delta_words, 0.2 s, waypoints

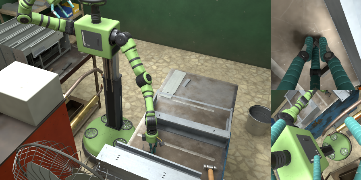R -389 567 1349, 64 66 -40, -56 5 -83, 102. L 129 1308 935, 8 96 -26, -43 -20 -88, 14. Camera 1327, 1 64 76, 100 -1 0

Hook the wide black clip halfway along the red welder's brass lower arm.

R right 0 open 1 L right 0 close 13
